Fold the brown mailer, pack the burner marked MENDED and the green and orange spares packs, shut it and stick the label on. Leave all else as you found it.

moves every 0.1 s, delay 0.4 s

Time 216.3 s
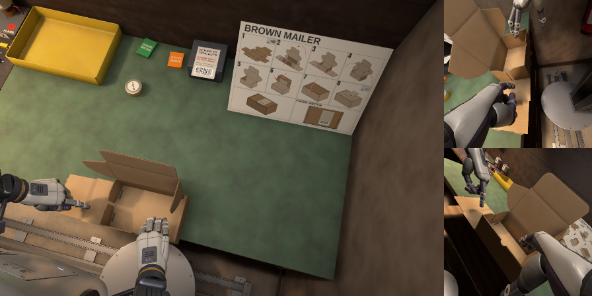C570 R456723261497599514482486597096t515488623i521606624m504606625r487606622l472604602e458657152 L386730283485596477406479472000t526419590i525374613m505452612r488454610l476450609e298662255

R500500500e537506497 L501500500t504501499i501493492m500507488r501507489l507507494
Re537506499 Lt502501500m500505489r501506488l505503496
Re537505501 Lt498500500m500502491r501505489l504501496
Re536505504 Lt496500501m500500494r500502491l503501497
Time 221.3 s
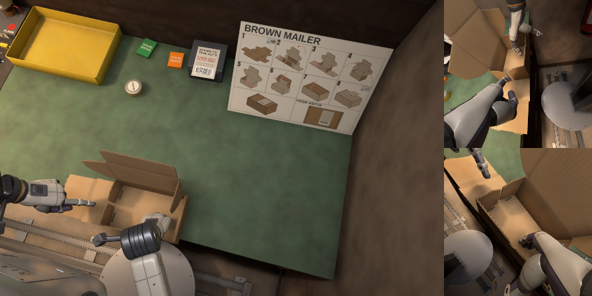C570 R454738264502590457496543590096t515488623i521606624m504604625r487606622l472604602e483689186 L386730283485596477406479472000t526417588i527357596m505460564r490462559l479462554e298662255

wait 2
Le503504492
L501500501500501500500e508512480
L501501501e513518471
Rm500526493 Le517520468
Le520520467
Le523520467
Le526519468
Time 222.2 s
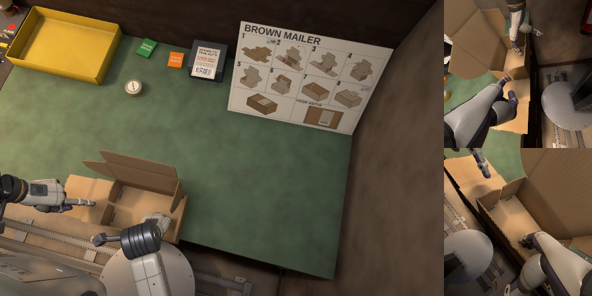C570 R454738264502590456496544590096t515488623i521606624m504604625r487606622l472604602e483689186 L386730283485596477406479473000t526417588i527357596m505460564r490462559l479462554e299664251

Le524516474
hold
hold
L500500502
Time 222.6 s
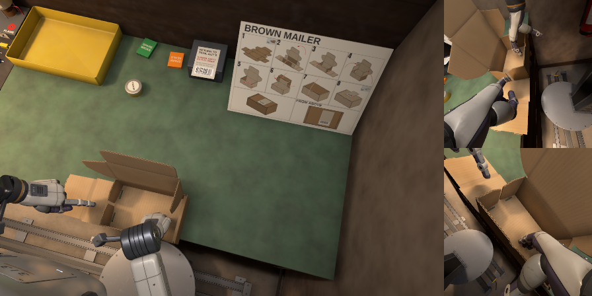C570 R454738264502590457496544590096t515488623i521606624m504604625r487606622l472604602e483689186 L386730283486596478406480473000t526417588i527356596m505460564r490462559l479462554e308673237

hold
hold
hold
hold
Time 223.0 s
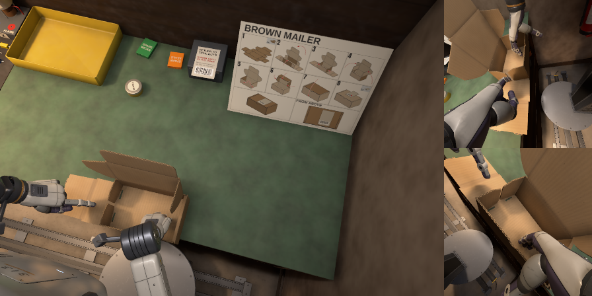C570 R454738264502590457496543590096t515488623i521606624m504605625r487606622l472604602e483689186 L386730283485596478406480473000t526417588i527356596m505460564r490462559l479462554e314677231

hold
Rm499525494
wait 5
L488515493506504498500
L475529483512507495500e478469468
L469535477514508493500e476462464
L473534476512505493500e480464472
L481533474509498491500e488470476
